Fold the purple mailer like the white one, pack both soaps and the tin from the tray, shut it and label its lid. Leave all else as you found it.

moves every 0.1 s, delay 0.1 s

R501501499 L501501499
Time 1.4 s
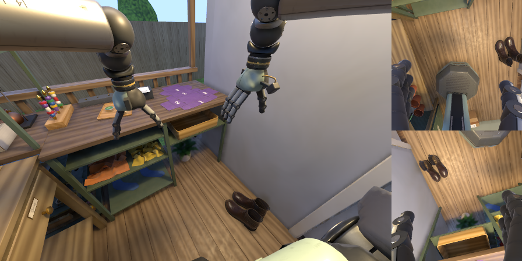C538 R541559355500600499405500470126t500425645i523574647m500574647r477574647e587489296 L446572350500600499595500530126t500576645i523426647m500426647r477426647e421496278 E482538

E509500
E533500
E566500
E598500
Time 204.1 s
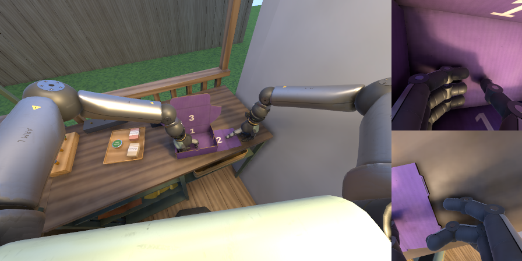C553 R567665363493600499600507506059t500402630i523493633m500478598r477492633e611554315 L487664344520597511596478519021t500546647i523507635m500507634r477507636e412557317 E493553

R493499498i500505505r500506505
R491500498
R491502498
R492503498i500494495r500493495
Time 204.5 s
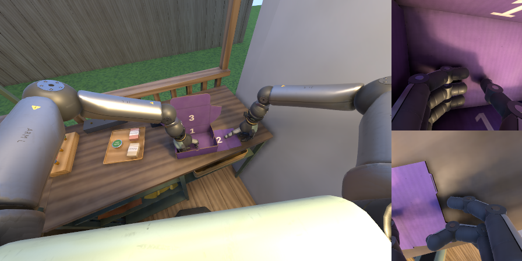C553 R564664362493600499600507506059t500402630i523497637m500478598r477497637e610554316 L487664344520597511596478519021t500546647i523507635m500507634r477507636e412557317 E493553

R493503498i500491493r500490492
R494503498i500492493r500487490
Ri500499499r500487490
R494502498500500501500i500503502
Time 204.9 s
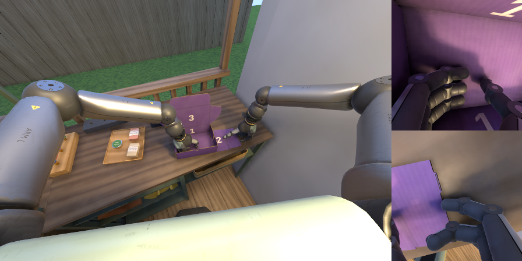C553 R563664362494600499600506506059t500402630i523489631m500478598r477497636e609554316 L487664344520597511596478519021t500546646i523507635m500507634r477506636e411557317 E493553

Ri500504503
R495501498500500502500
R498500499498500508500r500488492
R500500499496500514500r500488493
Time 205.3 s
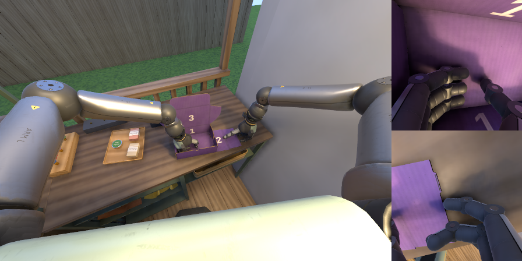C553 R563665362491600498599509507059t500402630i523493634m500478598r477497635e609554316 L487664344520597511596478519021t500546646i523507635m500507634r477506636e411557317 E493553

R500499500495500513500
R498499500493499510500r500489494
R496499500492498507500
R495500500492498506500r500492496
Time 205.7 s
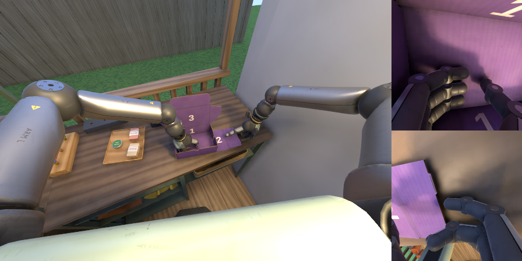C553 R564664362475596489596526506059t500402630i523493634m500478598r477492633e612556313 L487664344520597511596478519021t500546647i523507635m500507634r477506636e411557317 E493553

R495500500491498505500r500493497
R495499500491497503500r500495498
R494498500491496502500r500497499
R494498500492495502500r500499499
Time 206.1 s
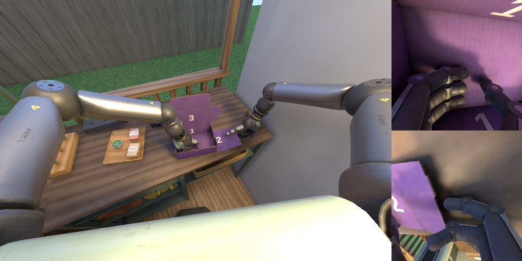C553 R563663362470592476594533507059t500402630i523493634m500478598r477491634e607557318 L487664344520597511596478519021t500546647i523507635m500507634r477506636e411557317 E493553

R495499500497492501500r500500499
R495501500501488500500r500501498
R496502500503486500500
R497502500504486501500r500500498
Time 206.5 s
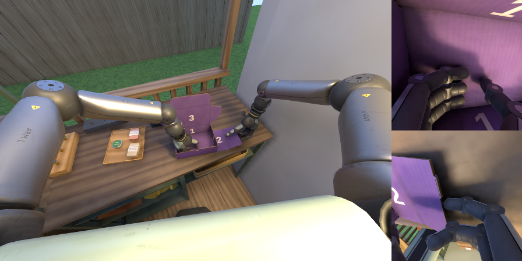C553 R562663362472591469592534519059t500402630i523493634m500478598r477494634e600556322 L487664344520597511596478519021t500546647i523507635m500507634r477507636e411557317 E493553

R497502501505486501500r500499499
R497501501505487500500i500499500r500499501
R497498500509492499500i500498500r500499503
R496496498514499498500i500497500r500498503
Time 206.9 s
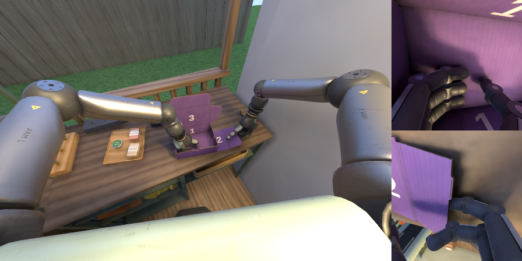C553 R562663362478593471586533539059t500402630i523494635m500478598r477493633e598555324 L487664344520597511596478519021t500546647i523507635m500507634r477507636e412557317 E493553

R496494497516504497500i500496499
R495493498515507496500i500498499r500499501
R494495498510509495500i500499497r500501499
R493498498504509494500
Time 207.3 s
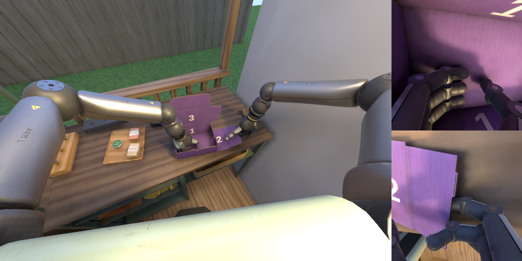C553 R560660362482598494590519539059t500402630i523492635m500478598r477492636e609551316 L487664344520597511596478519021t500546647i523507635m500507634r477507636e411557317 E493553

R493500499501509494500i500501497
R492498498501509495500e495492504
R485489495502509496500e493489504
R478480493503508496500i500498500
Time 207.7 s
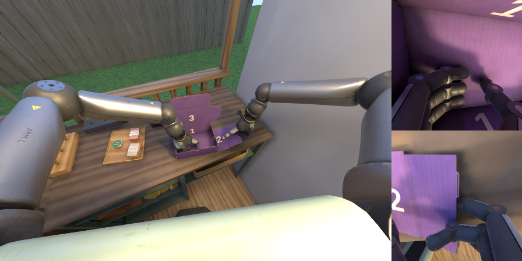C553 R557659361489599498596511527059t500402630i523495634m500478597r477493635e609550316 L487664344520597511596478519021t500546647i523507635m500507634r477507636e411557317 E493553

R473476492505505498500i500495500
R471476491507502501500i500491499r500498498
R469478488507500502500r500493494
R466481487507499502500i500486492m500501504r500487491
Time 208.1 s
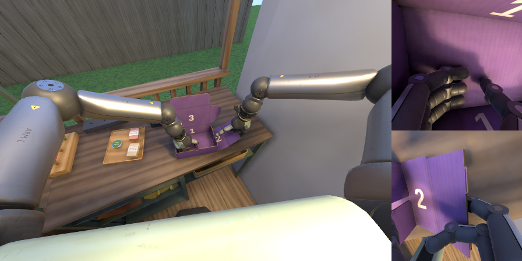C553 R547647358492599508598506520058t500402630i523502641m500478595r477500639e608545316 L487664344520597511596478519021t500545646i523507635m500507634r477506636e411557317 E493553

R465485487505499502500
R470487488504499501500m500502504r500495497
R497488495503500498500m500504506r500494497
R525487502502501495500m500506509r500493496e508485491
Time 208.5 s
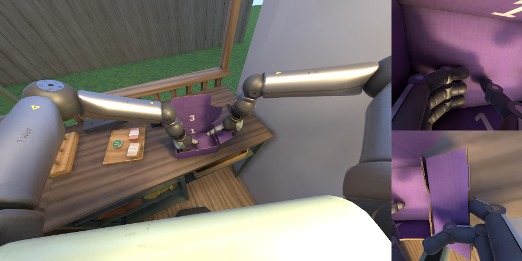C553 R536640354491598515598505521057t500402630i523500641m500476594r477496636e605542318 L487664343521597510596478518021t500546647i523507635m500507634r477507636e412557316 E493553

R538485505501501494500r500490492 Lt500502498r500500498
R541483506500501493500m500506509r500489491 Lt500503496r500500497
R540485507500501493500i500493495m500502503r500496496 Lt500503495r500498497
R536486508500501493500m500498497r500503502 Lr500498498
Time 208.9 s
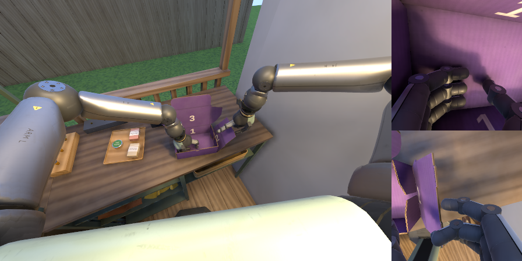C553 R552634357502599516598495520062t500402630i523489633m500482603r477486630e609538314 L486665344520597511596479519025t500549644i523507635m500507634r477508633e412557317 E493553

R523492505m500497495r500506505 Lt500498499r500497501
R507499501499500498500m500497495r500506504 Lt500495503m500499502r500495505
Rr500504503
R499501500 Lt500495506r500500504
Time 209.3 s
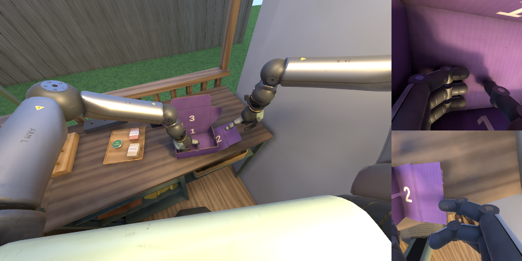C553 R560631359507599516598490519060t500402630i523486632m500479599r477491633e612536310 L486665344518598510596480519025t500550642i523507634m500507634r477507632e413557317 E493553

R503501500501500499500 Lt500492506m500499501
R520502502501501495500 Lt500492506r500501503
R538504504502503491500 Lt500491505r500499503
R546507505502503489500e506497493 Lt500491503m500500499r500499500
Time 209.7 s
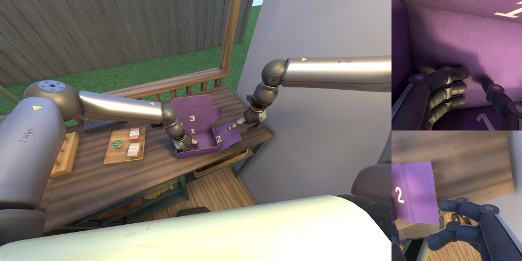C553 R567631359512598517597485518059t500402630i523486631m500479598r477493634e614536310 L487664344520597511596478518024t500548647i523507634m500507635r477508636e412557317 E493553

R544510505502502488500 Lt500491500r500499498
R533516505502502488500 Lt500493496
R520523503502502489500 Lt500501495
R504524500502501493500 Lt500505494
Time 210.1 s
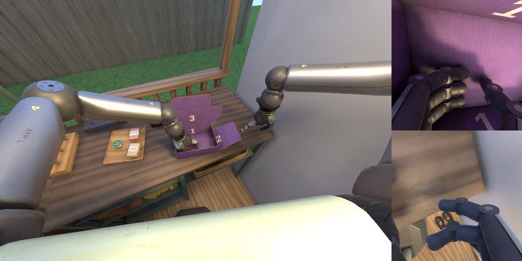C553 R583636361529594519594468514059t500402630i523486631m500479598r477493635e615537309 L487664344521597511596478518022t500547646i523507634m500507634r477507635e411557317 E493553

R491520497501500496500 Lt500502493
R482510496500500500500 Lt500500496r500498502
R477500496500500504500 Lt500497500m500499502r500495505
R476490496499499509500 Lt500493506i500499501m500497504r500493506
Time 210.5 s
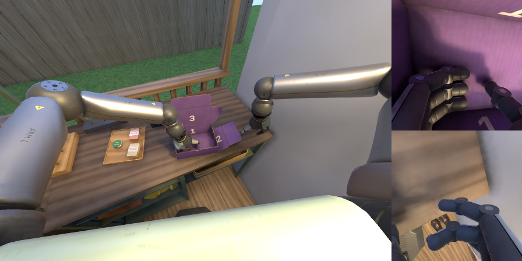C553 R579642360532593520593465513059t500402631i523486631m500479598r477493635e609540314 L486665343518598510596481519025t500551640i523508634m500508632r477510631e413557317 E493553

R478485497499498514500t500501501 Lt500493507i500498501m500496505r500492507
R479488497499497517500 Lt500493506i500499500m500496505r500491507
R479493498500497518500t500500501 Lt500492506m500496504r500490507
R476497498500496518500e518501481
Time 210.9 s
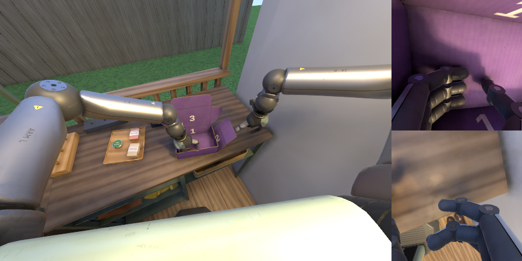C553 R569637359512597519598485516058t500402631i523486631m500479598r477493635e615539310 L487664344519598511596479519024t500547645i523506635m500506637r477507635e413557317 E493553

R473498498500496517500t500500501
R468500497501497516500t500499499 Lt500503497m500503495r500503497
R464504497501497515500t500496497 Lt500505494m500503495r500505494
R466507497500497513500t500493493 Lt500507493m500503495r500507493
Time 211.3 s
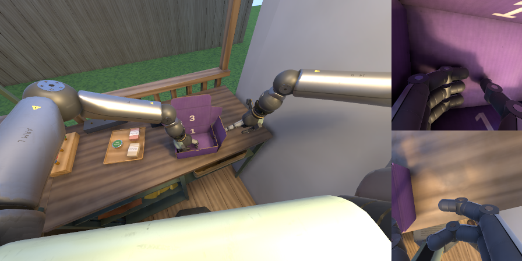C553 R556636358487597520597509521058t500403632i523486631m500479598r477493635e621542303 L487664344520597511596478519024t500547646i523507634m500506636r477506635e412557317 E493553

R470510497499497512500t500490490 Lt500505493m500501499r500506494
R476513497499498510500 Lt500503496r500501500
R480515497499498509500t500495495 Lt500498502i500500501m500498503r500496505
R482517498499497509500t500503504 Lt500494507i500499503m500496505r500493507
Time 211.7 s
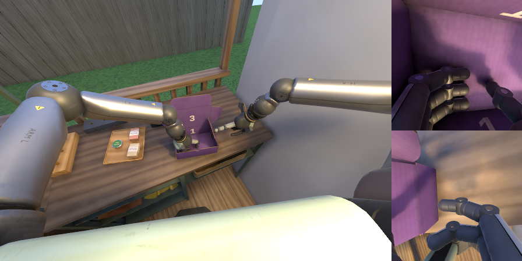C553 R543640356470594518594525524066t500395624i523486631m500479598r477493635e621546303 L486666344518598510596481519026t500552639i523508633m500509632r477512629e413557317 E493553

R483519498499497509500t500513512 Li500498504m500495506r500490508
R484520498498498510500t500516514 Lt500493506i500499501m500494505r500488508
R486520499498498510500t500521516 Lt500492506i500500499m500495504r500487508
R492514500t500517512 Lt500491506i500501498m500496502r500488507
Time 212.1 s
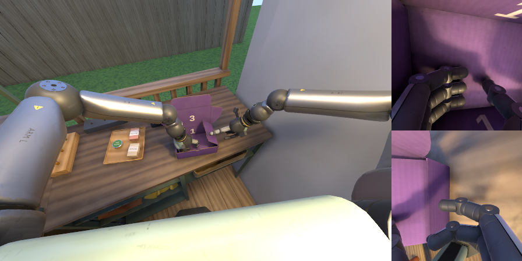C553 R536648356456588514588540527057t500404633i523486631m500479598r477493635e621552304 L487665344519598511596479519024t500548645i523506636m500506636r477506635e413557317 E493553

R498507501500499501500t500509506
Rt500496497 Lt500502496m500503496r500504497
Rt500485488 Lt500507494r500508494
R500502500t500484486 Lt500507493r500512492
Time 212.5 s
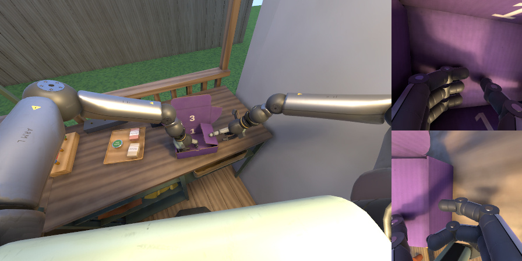C553 R535650356452587513586543528051t500409637i523486631m500479598r477493635e621554305 L487664344520597511596478519026t500548647i523507635m500504636r477505636e412557317 E493553

Rt500485486 Lt500506493m500502499r500510493
Lt500502496r500501500
Rt500494494 Lt500497500m500499503r500495504
Rt500501501 Lt500491505i500498502r500493505
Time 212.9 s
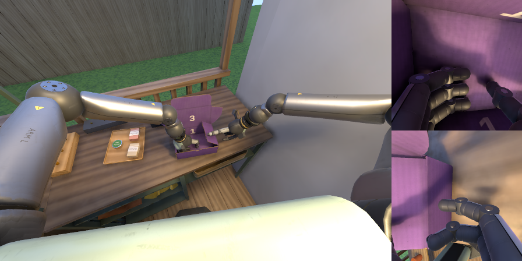C553 R534650356452587513586543528067t500394623i523486631m500479598r477493635e621554304 L486666344518598510596480519026t500553640i523508633m500509632r477514630e412557317 E493553

Rt500511510 Lt500494507i500497503m500496505r500490507
Rt500517515 Lt500493507i500499502m500495506r500487508
Rt500516514i500511507m500501507r500507506 Lt500492507i500500499m500494505r500486508
Rt500515512i500514509m500506511r500509506 Lt500492506i500501499m500495503r500487507
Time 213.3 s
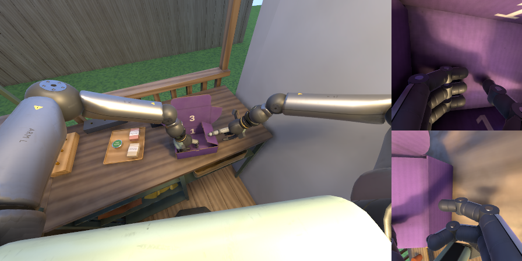C553 R534650356452587513586543528060t500401630i523486632m500479598r477493635e621554305 L487665344519598511596479519024t500548645i523506636m500506637r477506635e412557317 E493553

Rt500516511i500514509m500506511r500509506
Rt500511507i500511506m500507511r500507505 Lt500501496m500503495r500505497
Rt500502501i500508505m500507510r500505504 Lt500507494r500510495
Rt500490493i500506505m500506509r500505504 Lt500507494m500504497r500511494
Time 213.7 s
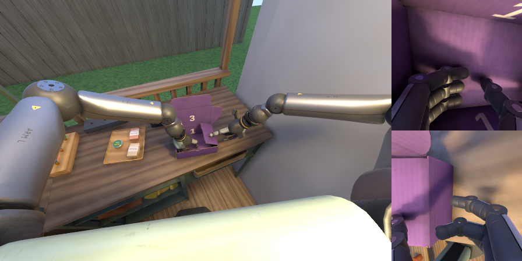C553 R534650356452587513586543528055t500412638i523502642m500485611r477503642e621554305 L487664344520597511596478519026t500548647i523507635m500505636r477504635e412557317 E493553

Rt500483486i500504504m500504508r500504504 Lt500506493r500510495
Rt500482484i500503503m500503506 Lt500501495r500502499
Rt500488488m500502505 Lt500496499m500498502r500496502
Rm500502505 Lt500490504i500498501m500495505r500493504
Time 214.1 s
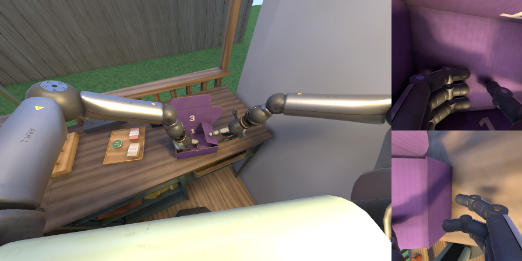C553 R535650356452587513586543528076t500396626i523508647m500490621r477508647e621554304 L486666344518598511596481519026t500553640i523508633m500510632r477514631e412557317 E493553

Rt500500499m500502505 Lt500494507i500497502m500492506r500489506
Rt500508508m500502505 Lt500493507m500491507r500488507
Rt500512511m500502505 Lt500492506i500500501m500491506r500487506
Rt500512511m500499504 Lt500492506i500501500r500488507
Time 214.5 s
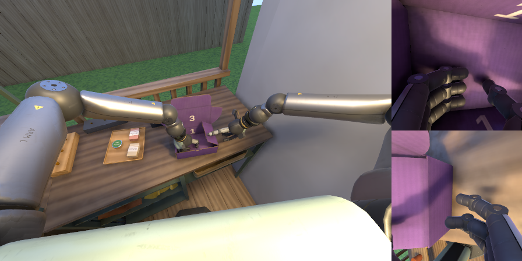C553 R534650356452587513586543528078t500396626i523508647m500492627r477508647e621554304 L487665344519598511596479519025t500548645i523506635m500505636r477506634e413557317 E493553

Rt500515513m500505506
Rt500518513m500505506
Rt500515510m500506506
Rt500507504m500505505 Lt500507494m500509493r500509496
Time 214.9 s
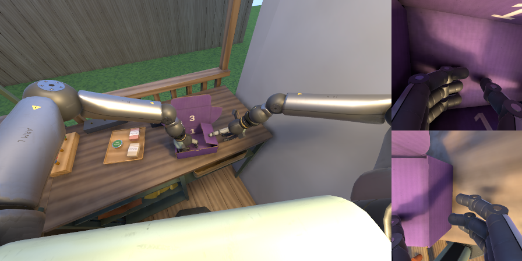C553 R534650356452587513586543528069t500410637i523508647m500497634r477508647e621554305 L487664344520597511596478519027t500546649i523507635m500502639r477502637e412557317 E493553

Rt500494496m500505505 Lm500512491r500511493
Rt500483486m500504505 Lt500507493m500512491r500512493
Rt500481484m500504505 Lt500504493m500502498
Rm500504504 Lt500499496i500500499m500497503r500499501
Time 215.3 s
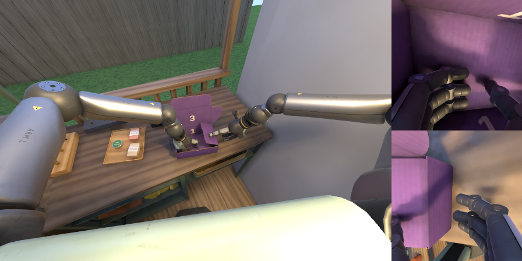C553 R535650356452587513586543528081t500404632i523508647m500502640r477508647e621554304 L486665344519598511596479519022t500552642i523507635m500512630r477513631e412557317 E493553

Rt500492492m500505504 Lt500494500m500495504r500495503
Rm500505504 Lt500489506i500497502m500495503r500488507
Rt500501501 Lt500493507i500496503m500492505r500487508
Rt500508507 Lt500493507i500499502m500492506r500486509
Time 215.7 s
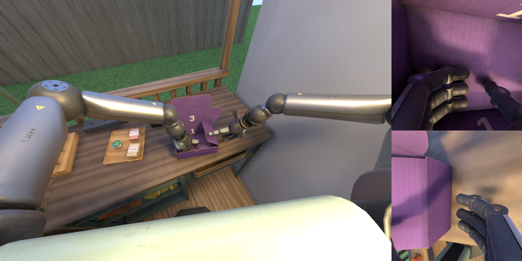C553 R534650356453587513586543528097t500393622i523508647m500508645r477508647e621554304 L487665344518598511596480519024t500549642i523507634m500508634r477509633e413557317 E493553

Rt500515514m500501501 Lt500492506i500501500m500498501r500486508
Rt500517515 Lt500491505m500502499
Rt500515512 Lt500500499r500502499
R494502498498500499500t500518512 Lt500502496r500506497
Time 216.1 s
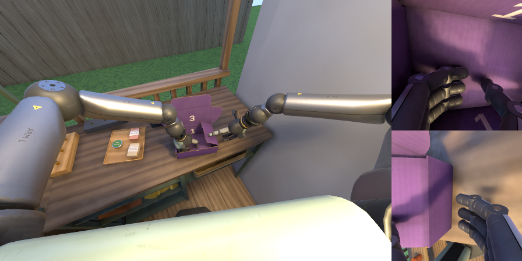C553 R534650356452587513586543528088t500404633i523508647m500509647r477508647e621554305 L487664344520597511596478519024t500546647i523506635m500505635r477503636e412557317 E493553

R486501494496500497500t500512508e488491513 Lt500504493r500510495
R481500492495501495500t500502501 Lt500501494r500509496
R480499492495501494500t500489492 Lt500497496r500505498
R482499493497501492500t500480484 Lt500493501m500498502r500499502
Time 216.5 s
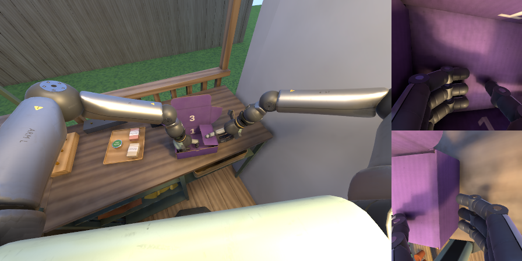C553 R529649353456590508588541525078t500413639i523508647m500510647r477508647e617552309 L486665344518598510596480519026t500552641i523508634m500509632r477513631e412557317 E493553

R485500495499502489500t500480483
R490501497501501490500 Lt500494507r500491504
Rt500494493 Lt500493507m500496504r500490504
Ri500498499r500499499 Lt500492506m500496504r500490503
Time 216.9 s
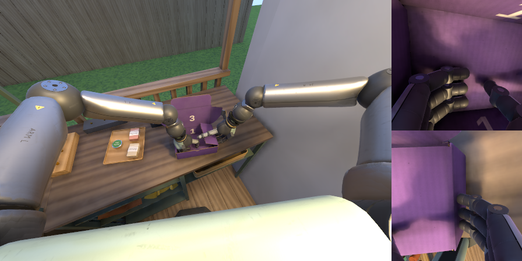C553 R524649351468595508593529523099t500393622i523509647m500510647r477509647e608549317 L487665344519598511596480519025t500550643i523507634m500507634r477510633e413557317 E493553

R499502500500500500500t500504504i500497498r500497498 Lt500492506m500499501r500490504
Rt500514513i500495497r500496497 Lt500491505m500501498
Rt500531520i500494496m500499499r500494496 Lt500491503m500502497r500496503
Rt500528519i500493496m500498499r500493496
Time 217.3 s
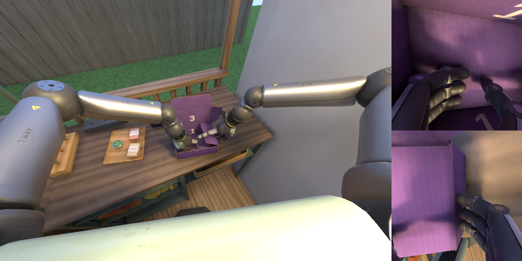C553 R524649352469595508593529523096t500397626i523510647m500510647r477510647e607549318 L487664344520597511596478519023t500547648i523507634m500506635r477501636e412557317 E493553

Ri500491496r500491497
R499502500i500490497m500497499r500490498 Lt500502495m500500501r500507498
Rt500511505i500489497m500497499r500490498 Lt500507494r500509498
Rt500513506i500490499r500491499 Lt500507493r500509498
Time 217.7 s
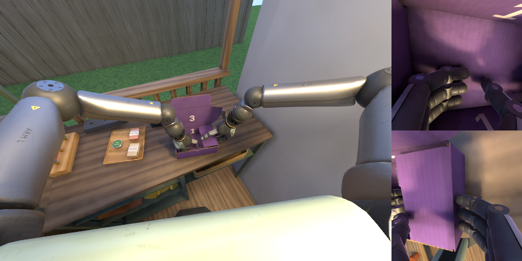C553 R525649351469595508593529523072t500419641i523507646m500509646r477507646e607549317 L486664344520597511596478519024t500548647i523507634m500507634r477505635e411557317 E493553

Rt500517506i500492499m500500501r500493499 Lt500505493r500508498
Lt500501495r500503500
Lt500496500m500497502r500497503
hold
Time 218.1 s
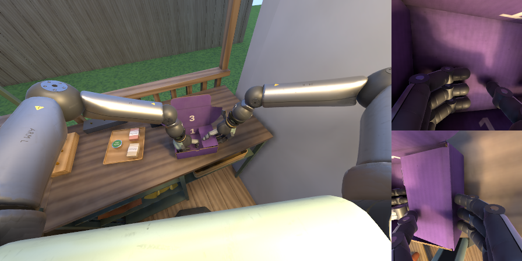C553 R525649351469595508593529523059t500431646i523506647m500508647r477506647e607549317 L486666344517598510596481519026t500553639i523508633m500509632r477515631e412557317 E493553

Lt500494507i500498502m500495504r500491503
Lt500493507m500495506r500491503
Lt500493506i500499500m500495505r500491501
R495502499501500497500 Lt500492506m500496504r500494502
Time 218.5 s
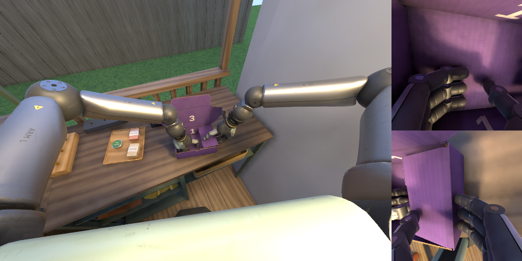C553 R525649351469595508593529523057t500433647i523506648m500508647r477506647e607549317 L486665344519598511596480519025t500549644i523507635m500506636r477507634e412557317 E493553

R494502499501501492500 Lt500491505i500500499m500497502r500499501
R493503499502501488500 Lm500499500r500502501
R493503499502502487500 Lt500501497m500503497r500503500
R493503499503502488500 Lt500505494
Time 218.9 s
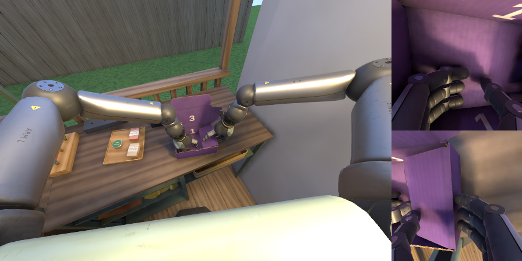C553 R525649352482598510596516522056t500435647i523506648m500508647r477506647e601547322 L487664344520597511596478519025t500547648i523507634m500504637r477505635e411557317 E493553

R493504499503502488500t500510502i500505499m500501500r500505499 Lt500507493
R494504499502501491500t500516503i500507499r500507499 Lt500505492
R495503499t500519503i500507499r500507499 Lt500500495r500498503
Rt500520502i500504499m500500499r500504499 Lt500495500m500498502r500495505
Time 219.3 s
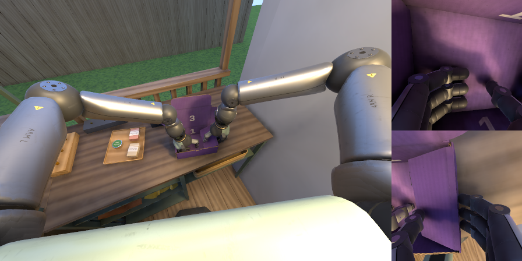C553 R524650351496599514598501520050t500443649i523511647m500511647r477511647e590544327 L486665344518598510596480519026t500553640i523507634m500509633r477510631e413557317 E493553

Rt500519501i500499499m500497498r500499499 Lt500494504i500500501m500495504r500493506
R500502500500500499500t500519500i500495499m500495497r500495500 Lt500495506i500499502m500493506r500491507
Lt500493507i500500501m500491506r500490507
hold
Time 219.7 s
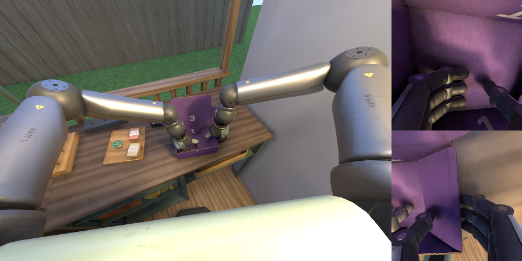C553 R523650351497599514598500520034t500460650i523512646m500512647r477512647e588544328 L487665344518598510596480519024t500548642i523507635m500507635r477508634e413557317 E493553

Ri500494500m500497500r500495499 Lt500500502m500501498r500500501
Ri500492501m500495501r500492499 Lt500501501m500505496r500502499
Rm500494500r500489498 Lt500502501m500507495r500504499
Rt500508499i500491499m500492499r500489498 Lt500502501m500503499r500503499
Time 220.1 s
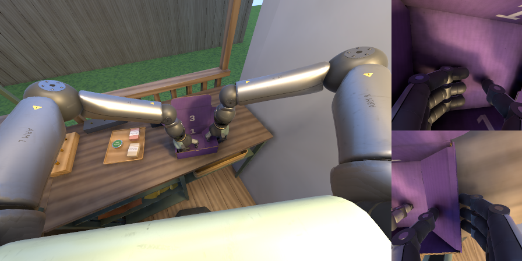C553 R524650351497599514598500520030t500463650i523511648m500511648r477510648e588544328 L486665344519598511596479519023t500548645i523507635m500507634r477507634e412557317 E493553

Rt500533491i500489496m500492497r500487495 Lt500501501m500499501r500501500
Ri500490495m500493496r500487494 Lr500499500
Rt500528492i500494496m500496497r500490495 Lt500500501
Ri500497497m500499497r500493495 Lt500499500
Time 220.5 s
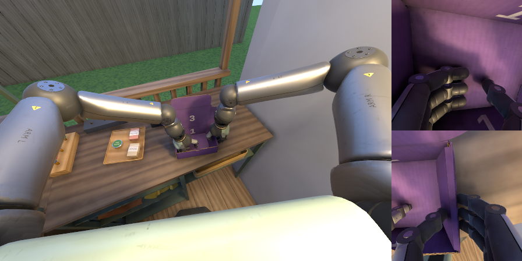C553 R524650352498599514598499520011t500479647i523508648m500508647r477507647e588544328 L486665344520597511596478519023t500548645i523507635m500508634r477508634e411557317 E493553

Ri500498497m500500498r500494496 Lr500499500
Rm500500498 Lt500498500
Ri500494496m500498498r500491495 Lt500498501r500498501
Lt500497502
Lr500497502
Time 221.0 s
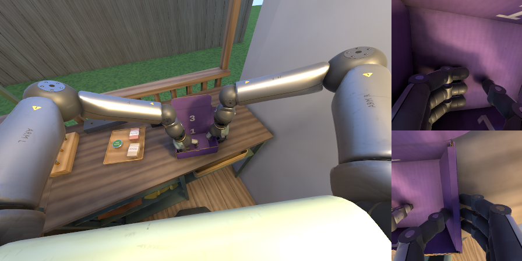C553 R524650351498599514598500520012t500482647i523511646m500512646r477511646e588544328 L487665344520597511596478519023t500548644i523507635m500507634r477508634e412557317 E493553

Lt500496503r500496503
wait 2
Ri500496500m500498501r500497500
R499504499t500506498i500498500m500499500r500499500
R499507499t500499500i500499500m500500499r500499500
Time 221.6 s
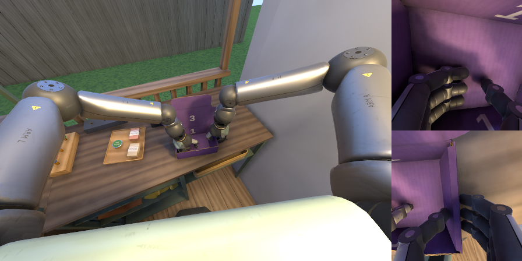C553 R524650351497599514598500520012t500482646i523512647m500512646r477511646e588544328 L487664344520597511596478519022t500547646i523507635m500507634r477506635e412557317 E493553

R499510500i500500499m500500499r500499499
R499512500t500498500i500500499m500500499r500499499
R498512500t500499500i500500499m500501500r500500499
R498512500t500499500i500500499m500501500r500500499
